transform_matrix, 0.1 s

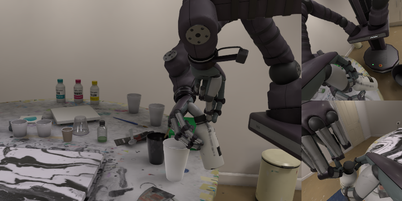R 576 138 195, -32 77 -55, 93 36 -4, 42, tips 14 11 140, 25 69 142, 6 69 142, -10 36 58, -23 36 52. L 570 145 260, 0 0 -100, 71 70 0, 0, tips 13 -41 139, 24 -45 141, 6 -52 141, -9 -34 63, -22 -33 57. Camera 916 749 484, -29 -92 -27, -96 29 4
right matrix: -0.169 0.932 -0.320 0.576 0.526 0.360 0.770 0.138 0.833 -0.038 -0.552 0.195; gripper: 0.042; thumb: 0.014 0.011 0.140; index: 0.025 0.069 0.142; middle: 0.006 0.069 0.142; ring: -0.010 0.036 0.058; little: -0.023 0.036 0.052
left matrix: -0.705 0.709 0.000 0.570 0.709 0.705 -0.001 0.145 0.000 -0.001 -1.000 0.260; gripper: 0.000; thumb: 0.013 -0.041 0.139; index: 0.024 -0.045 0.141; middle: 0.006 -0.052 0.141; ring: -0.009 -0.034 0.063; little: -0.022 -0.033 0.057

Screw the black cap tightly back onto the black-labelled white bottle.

right matrix: -0.174 0.932 -0.319 0.575 0.526 0.362 0.770 0.139 0.833 -0.033 -0.553 0.196; gripper: 0.027; thumb: 0.020 0.060 0.125; index: 0.020 0.040 0.131; middle: 0.005 0.043 0.130
left matrix: -0.708 0.706 0.002 0.572 0.706 0.708 0.000 0.145 -0.002 0.001 -1.000 0.259; thumb: 0.015 -0.041 0.139; index: 0.023 -0.043 0.139; middle: 0.006 -0.047 0.140; ring: -0.009 -0.033 0.063
